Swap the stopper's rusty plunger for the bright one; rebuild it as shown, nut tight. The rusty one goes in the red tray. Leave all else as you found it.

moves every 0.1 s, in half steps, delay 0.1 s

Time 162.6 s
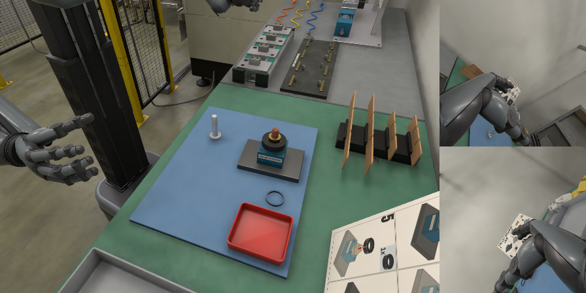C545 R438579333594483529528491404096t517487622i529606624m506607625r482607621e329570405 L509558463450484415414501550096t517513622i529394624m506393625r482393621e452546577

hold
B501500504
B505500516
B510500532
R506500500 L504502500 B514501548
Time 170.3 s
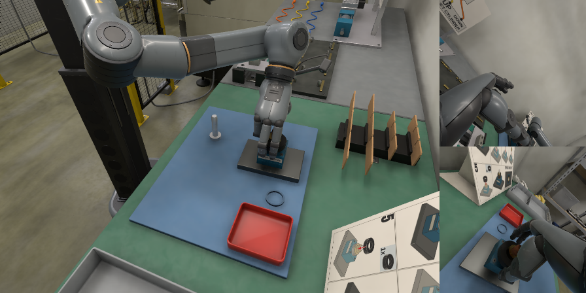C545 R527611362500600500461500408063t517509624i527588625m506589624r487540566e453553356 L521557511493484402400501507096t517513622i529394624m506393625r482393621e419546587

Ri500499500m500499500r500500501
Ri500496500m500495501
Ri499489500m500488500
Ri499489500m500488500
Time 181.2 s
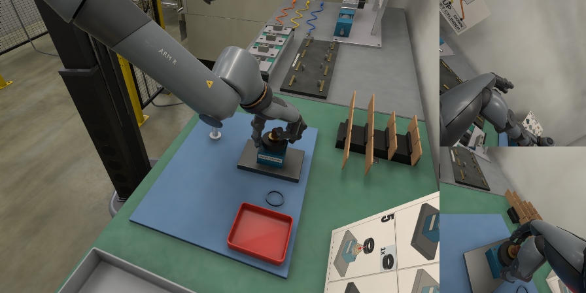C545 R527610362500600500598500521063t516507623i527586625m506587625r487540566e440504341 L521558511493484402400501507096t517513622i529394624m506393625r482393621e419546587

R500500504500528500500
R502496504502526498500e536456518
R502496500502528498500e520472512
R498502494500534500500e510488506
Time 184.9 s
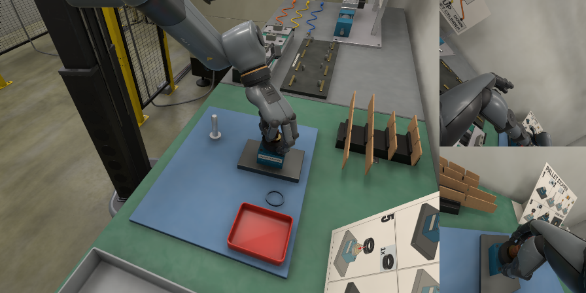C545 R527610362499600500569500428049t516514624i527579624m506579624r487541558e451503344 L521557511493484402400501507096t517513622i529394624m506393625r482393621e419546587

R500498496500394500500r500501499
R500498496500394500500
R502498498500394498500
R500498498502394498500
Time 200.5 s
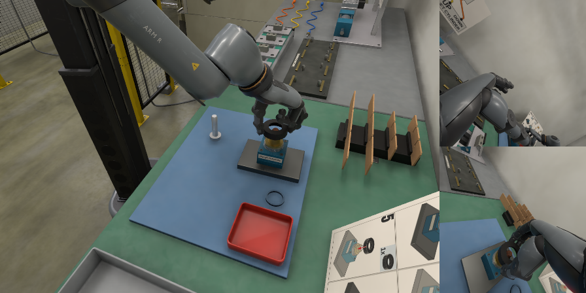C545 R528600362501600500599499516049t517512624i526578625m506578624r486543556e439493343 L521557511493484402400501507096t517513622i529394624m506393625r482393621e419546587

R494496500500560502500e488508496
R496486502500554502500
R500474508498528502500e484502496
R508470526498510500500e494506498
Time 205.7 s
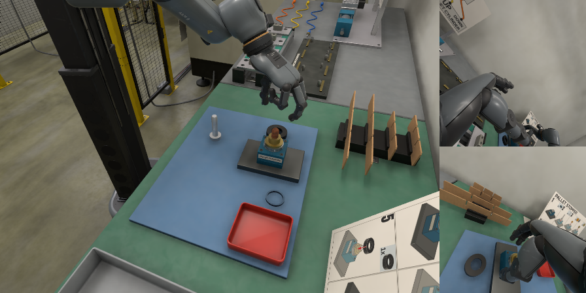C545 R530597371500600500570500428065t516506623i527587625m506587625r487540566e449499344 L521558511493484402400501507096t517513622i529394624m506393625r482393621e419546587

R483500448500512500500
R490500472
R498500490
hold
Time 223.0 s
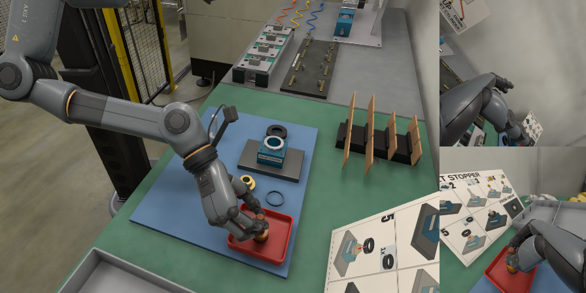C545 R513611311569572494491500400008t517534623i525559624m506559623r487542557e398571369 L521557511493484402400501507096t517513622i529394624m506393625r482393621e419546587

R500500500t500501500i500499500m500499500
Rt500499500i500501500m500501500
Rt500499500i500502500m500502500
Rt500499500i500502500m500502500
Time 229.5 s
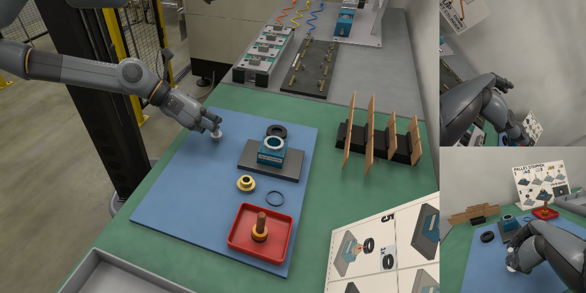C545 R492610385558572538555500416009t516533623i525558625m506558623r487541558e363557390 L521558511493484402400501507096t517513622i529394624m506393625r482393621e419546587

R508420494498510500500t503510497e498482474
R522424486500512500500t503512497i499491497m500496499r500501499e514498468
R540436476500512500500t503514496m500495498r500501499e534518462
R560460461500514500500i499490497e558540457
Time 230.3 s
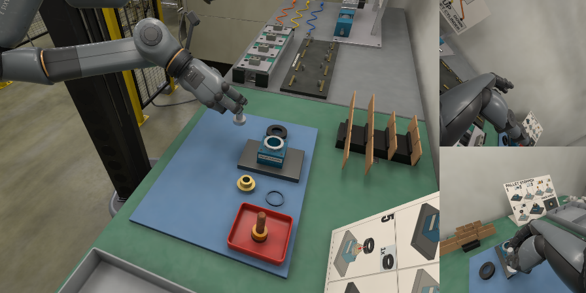C545 R511591372564572526537501407009t516533623i524558625m506558623r486543556e384568375 L521558511493484402400501506096t517513622i529394624m506393625r482393621e419546587

R570500453498512500500e578530479
R552502463498508500500e558520487
R534506476500506500500e538512494
R516504488
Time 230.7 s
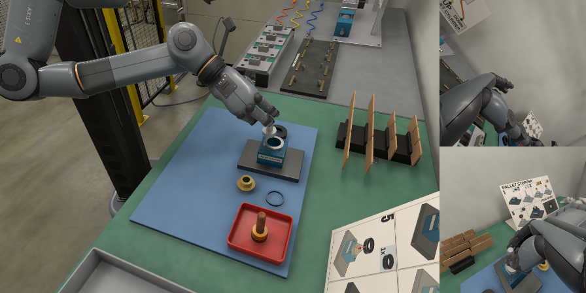C545 R525592362566572520529500404009t516533623i524558625m506558623r486543556e398573372 L521558511493484402400501506096t517513622i529394624m506393625r482393621e419546587

hold
hold
hold
hold
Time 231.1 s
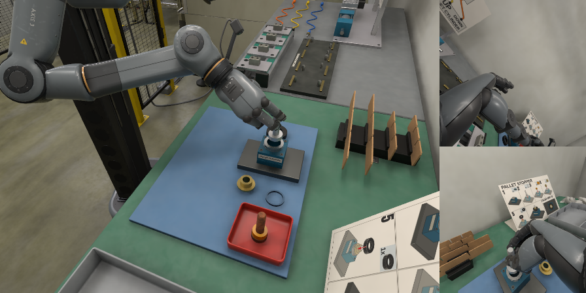C545 R526592362566572520528500404009t516533623i524558625m506558623r486543556e399573372 L521557511493484402400501507096t517513622i529394624m506393625r482393621e419546587

R498500498
R496502498
R496504498
R498508500
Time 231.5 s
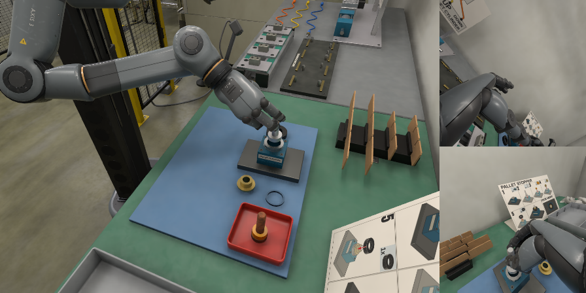C545 R526593361566572520528500404009t516533623i524558625m506558623r486543556e398573372 L521557511493484402400501507096t517513622i529394624m506393625r482393621e419546587

R500510500
R500510500t504514496m500495498
R500508500
R498508500
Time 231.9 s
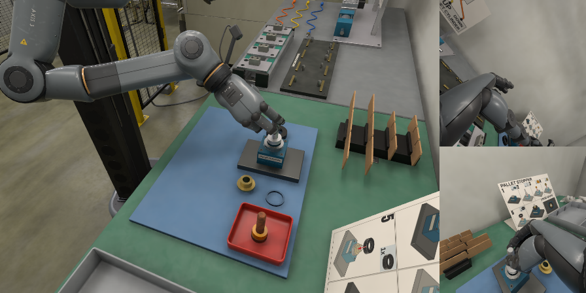C545 R526595361566572520528500404009t517533623i524558625m506557623r486543556e398573373 L521558511493484402400501507096t517513622i529394623m506393625r482393621e419546587

R498510500
R500510500
R500510500
R500508500
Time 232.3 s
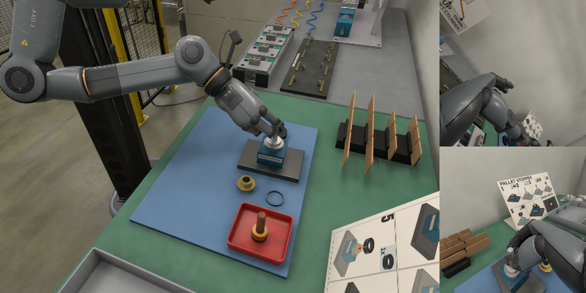C545 R526598361566572520528500404009t517533623i524558625m506557623r486543556e398574374 L521557511493484402400501507096t517513622i529394624m506393625r482393621e419546587

R498510500
R498510500
R500510500
R500508502
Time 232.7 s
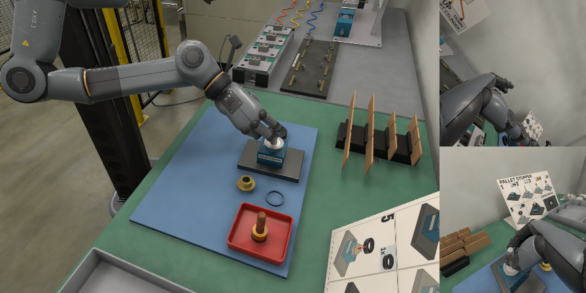C545 R526600361566572520528500404009t517533623i524558625m506557623r486543556e397574375 L521557511493484402400501507096t517513622i529394624m506393625r482393621e419546587

R500508502
R498510500
R498510500e498498498
R500510500
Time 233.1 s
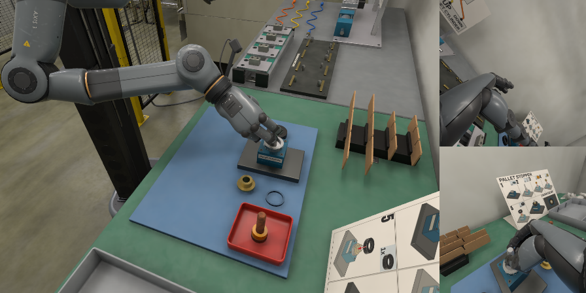C545 R526602361566572520528500404009t517532623i524558625m506557623r486543556e397575375 L521558511493484402400501507096t517513622i529394624m506393625r482393621e419546587

R500508500
R500508500
R498510500
R500510500
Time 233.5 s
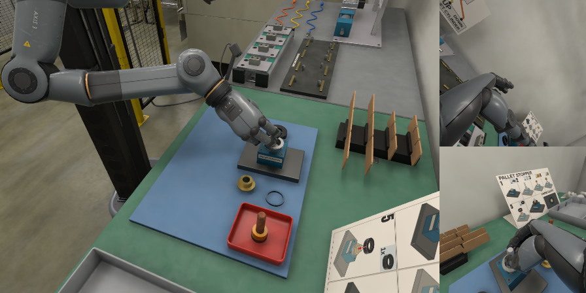C545 R526604361566572520528500404009t517532623i524558625m506557623r486543556e397575376 L521558511493484402400501507096t517513622i529394624m506393625r482393621e419546587

R500508500
R500508500
hold
R498498500
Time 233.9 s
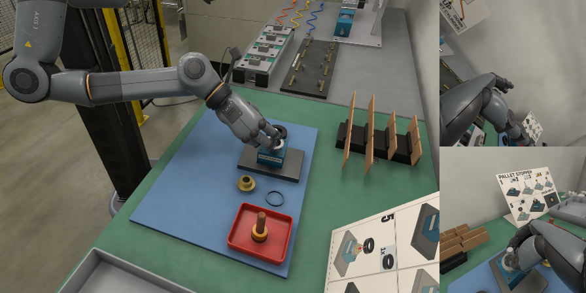C545 R526605361567572520528500404009t518532623i524558625m506557623r486543556e397575376 L521557511493484402400501507096t517513622i529394624m506393625r482393621e419546587

hold
Rt501515495
hold
hold
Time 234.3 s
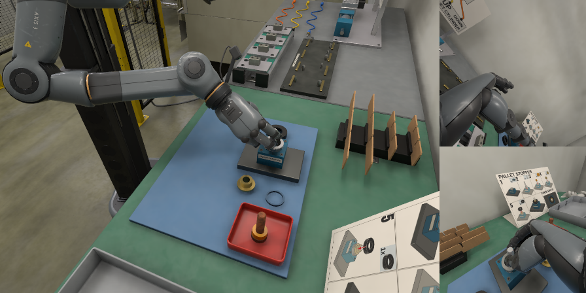C545 R526605361566572520528500404009t517533623i524558625m506557623r486543556e397575376 L521557511493484402400501507096t517513622i529394624m506393625r482393621e419546587

hold
Rt501508498i500495499m500497499
Rt500501500i500499500m500499500
Rt500499500i500501500m500501500
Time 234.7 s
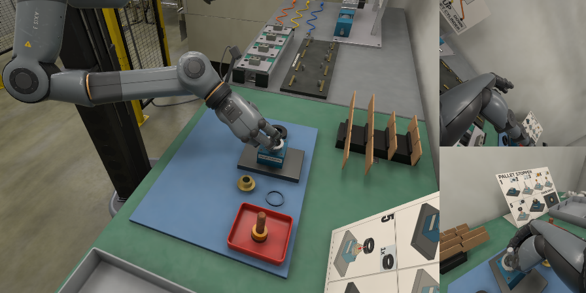C545 R526605361566572520528500404010t517532623i525559625m506557624r486543556e397575376 L521557511493484402400501507096t517513622i529394624m506393625r482393621e419546587

Rt500498500m500502500
Rt500498500i500502500m500503500
Rt500498500i500503500m500503500
Rt500494500i501509500m500508501r500499503
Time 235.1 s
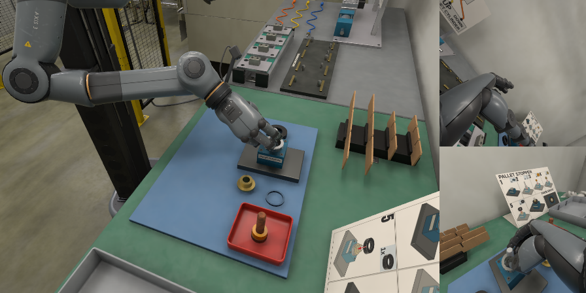C545 R526605361566572520528500404015t517529623i525561625m506560624r486543556e397575376 L521557511493484402400501507096t517513622i529394624m506393625r482393621e419546587

Rt500494500m500508501r500498506
Rt500497500r500498508
hold
Rm500501500r500500504
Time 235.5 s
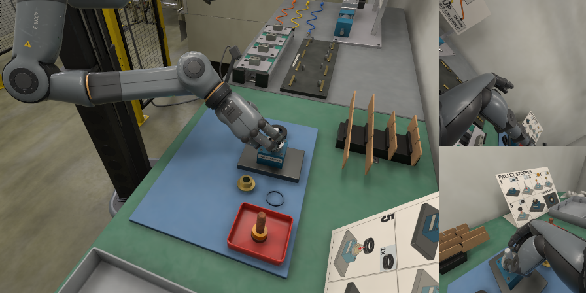C545 R526605361566572520528500404028t516524623i526569625m506568625r487540564e397575376 L521557511493484402400501507096t517513622i529394624m506393625r482393621e419546587

hold
R500492500
R500472500r500500501
R500456498
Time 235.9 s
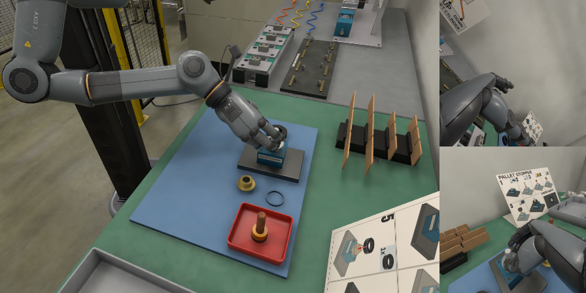C545 R526603361566572520528500404028t517525623i526569625m506569625r487540566e397575376 L521557511493484402400501507096t517513622i529394624m506393625r482393621e419546587

R498452494498500502500
R496458478498500506500e504480466
R491472450496498514500
R487484428492498524500
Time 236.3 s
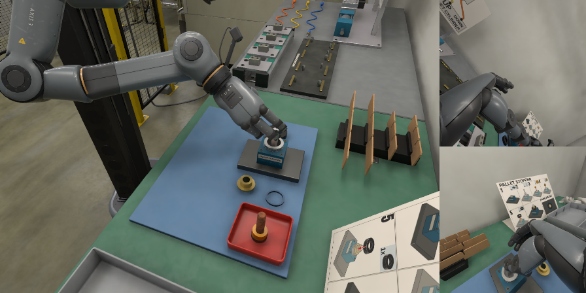C545 R525594356562576519529500404028t517525623i526569625m506569625r487540567e398571369 L521558511493484402400501507096t517513622i529394624m506393625r482393621e419546587

R485492420490498530500
R487496418490498532500e521452446
R487496422488500532500e525452448
R487496426488500534500
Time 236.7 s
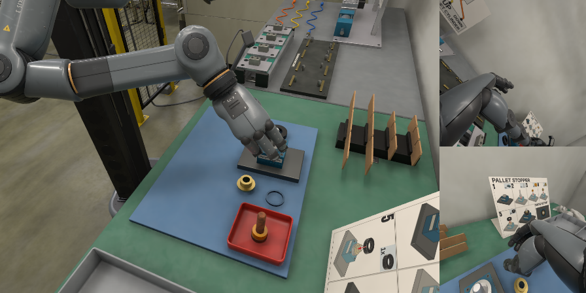C545 R521594338543589513530500405028t517525623i526569625m506569625r487540567e402561357 L521557511493484402400501507096t517513622i529394624m506393625r482393621e419546587

R489496430488498534500
R489496426488498534500
R487500422488498534500
R487510426490498532500
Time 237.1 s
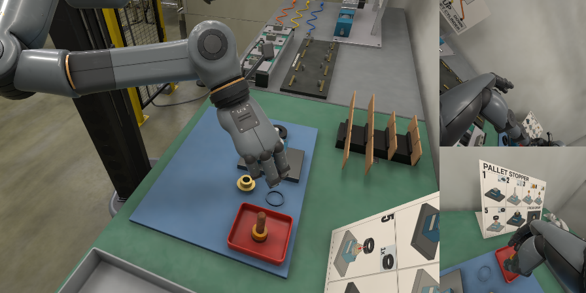C545 R517594322518598506532500405028t517525623i526569625m506569625r487540567e410553349 L521557511493484402400501506096t517513622i529394624m506393625r482393621e419546587

R489526438490500528500e532474482
R494538454492500520500
R498540476494500514500
R498532492496500508500
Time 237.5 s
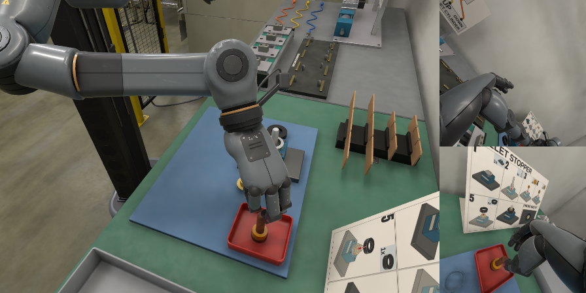C545 R515601311501600501532500405028t517525623i526569625m506569625r487540567e416550347 L521558511493484402400501507096t517513622i529394624m506393625r482393621e419546587

R500516500
R500504502500500500500
hold
hold
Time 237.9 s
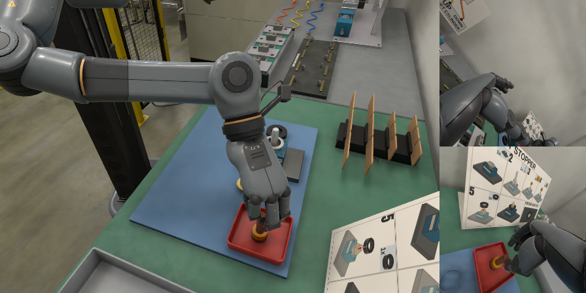C545 R515603311500600500532500405028t517525623i526569625m506569625r487540567e417550347 L521557511493484402400501507096t517513622i529394624m506393625r482393621e419546587

R498518502t500495500i500504499m500505500
R494536504i500505499
R494550504m500504500
R498556500i500502500
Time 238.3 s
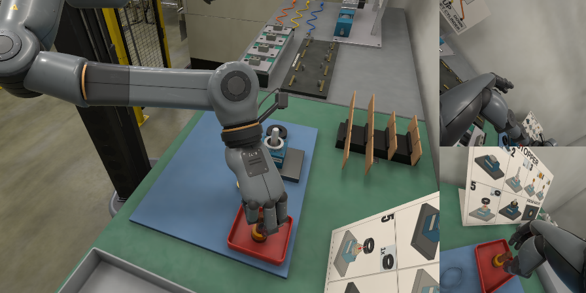C545 R514610312500600500532500405037t516520623i526574624m506573625r487540567e416553349 L521557511493484402400501507096t517513622i529394624m506393625r482393621e419546587

R500556500
R502548500
R500538500e506508504
R500526500
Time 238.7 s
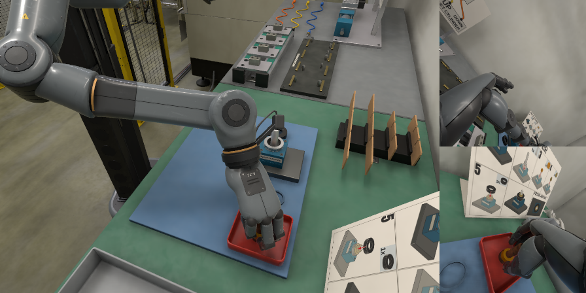C545 R514620312500600500532500405038t516520623i526574624m506574625r487540567e418556351 L521558511493484402400501507096t517513622i529394624m506393625r482393621e419546587

R500512500
hold
hold
Rt500506500i500495500m500494500
Rt500511500i499490500m500489500
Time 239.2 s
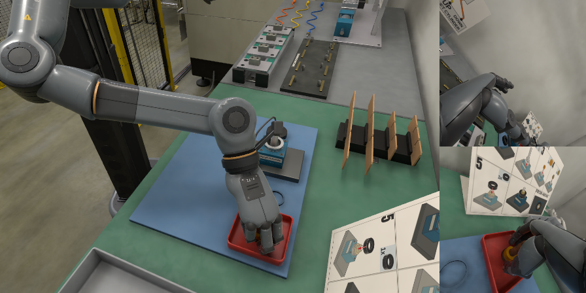C545 R514622312500600500532500405035t516521623i526573624m506572625r487540567e418557351 L521557511493484402400501507096t517513622i529394624m506393625r482393621e419546587

Rt500511500i499489500m500489500
Rt501502500i500499500m500499500
Rt501506498i500500499m500499498r500500498
Rt502512496i500497498m500496497r500500497
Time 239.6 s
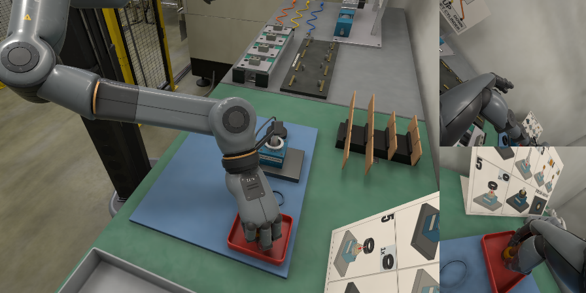C545 R514622312500600500532500405023t517527624i525568624m506566625r487540566e418557351 L521557511493484402400501507096t517513622i529394623m506393625r482393621e419546587

Rt501514496i500494498m500494497r500500497
Ri499492499m500493498r500500497
Rr500500497
Rr500500497
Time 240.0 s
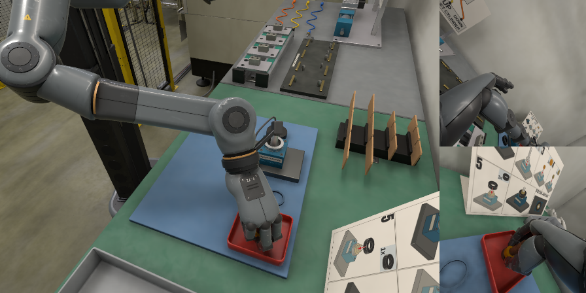C545 R514622312500600500532500405020t517529623i525567625m506565624r487540562e418557351 L521557511493484402400501507096t517513622i529394624m506393625r482393621e419546587

Rr500500497
hold
Rr500501497
R500492500
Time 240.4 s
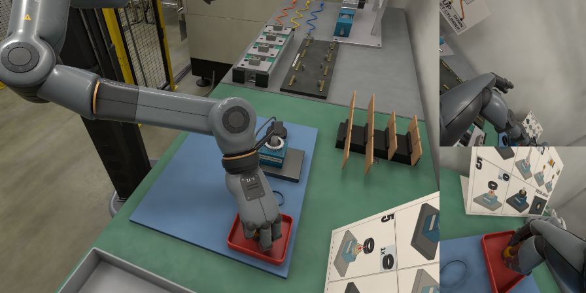C545 R514622312500600500532500405020t517529623i525567625m506565624r487541559e418557351 L521557511493484402400501507096t517513622i529394624m506393625r482393621e419546587

R500476500
R498462500r500501499
R498456500
R500454500
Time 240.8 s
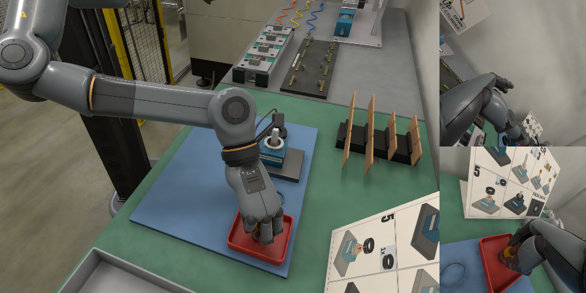C545 R514615312500600500532500405020t517529623i525567625m506565624r487542557e417554350 L521557511493484402400501507096t517513622i529394624m506393625r482393621e419546587

R500454500
R500452500
R500450502500496500500
R504450514500492502500e494476488
